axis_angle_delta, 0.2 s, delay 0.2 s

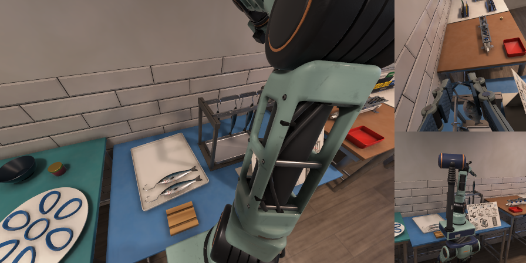R 490 -410 576, 17 -81 -56, -98 -19 -2, 29. Base. Head -19 44. Camera -2 108 742, 68 -24 -69, -33 -94 0

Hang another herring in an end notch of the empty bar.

position: 0.3 0.1 -9.9; rotation: 0.85 0.12 -0.52 1.6; gripper: 2.6
base: 0.0 0.0 0.0
